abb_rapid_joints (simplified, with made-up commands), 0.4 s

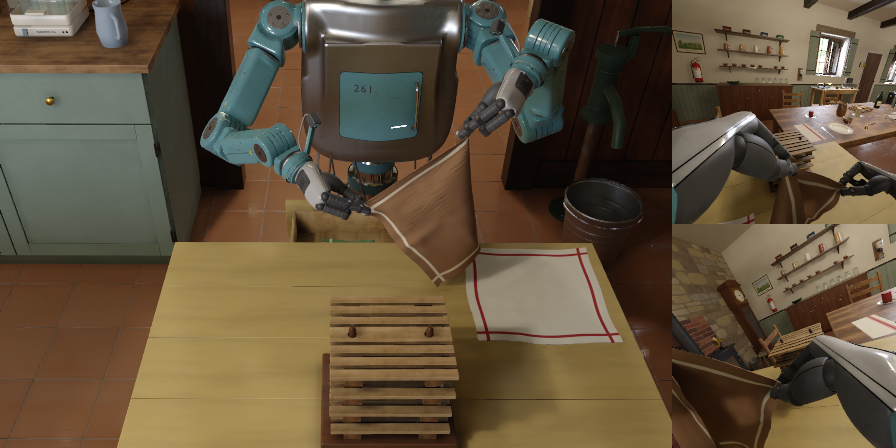R joints 57 26 -32 94 57 -45 66, 655 -59 1015, 14 92 -37, 99 -13 5, 0, tips 15 39 125, 16 53 126, 7 45 63. L joints 79 16 -13 89 53 -89 47, 638 111 1167, 9 -72 -68, -99 1 -14, 0, tips 14 -39 126, 16 -52 126, 7 -45 63. Torso joints 229. Base. Camera 1661 -116 1779, -78 0 -62, 0 100 0
T_ROB_R: MoveAbsJ [57.0,26.2,-32.3,94.1,57.0,-44.8,65.6], v10, fine, tool0;
T_ROB_R: g_MoveTo 0.0;
T_ROB_R: Set_thumb [15.0,39.3,125.2];
T_ROB_R: Set_index [16.3,52.9,126.0];
T_ROB_R: Set_middle [6.6,44.7,62.7];
T_ROB_L: MoveAbsJ [79.2,15.9,-13.4,89.3,53.0,-88.9,46.8], v10, fine, tool0;
T_ROB_L: g_MoveTo 0.0;
T_ROB_L: Set_thumb [14.1,-38.7,125.6];
T_ROB_L: Set_index [16.5,-51.9,125.7];
T_ROB_L: Set_middle [6.7,-45.1,62.7];
Set_torso [229.0];
Set_base [0.0,0.0,0.0];

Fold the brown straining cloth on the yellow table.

T_ROB_R: MoveAbsJ [62.6,30.2,-33.0,95.8,59.6,-53.1,63.7], v80, fine, tool0;
T_ROB_R: Set_thumb [17.0,61.5,116.3];
T_ROB_R: Set_index [20.4,32.0,117.3];
T_ROB_R: Set_middle [6.6,44.7,62.6];
T_ROB_L: MoveAbsJ [78.3,16.9,-14.0,89.5,52.8,-89.8,46.3], v50, fine, tool0;
T_ROB_L: Set_thumb [16.8,-61.6,116.9];
T_ROB_L: Set_index [19.9,-31.6,117.2];
T_ROB_L: Set_middle [6.7,-44.8,62.8];
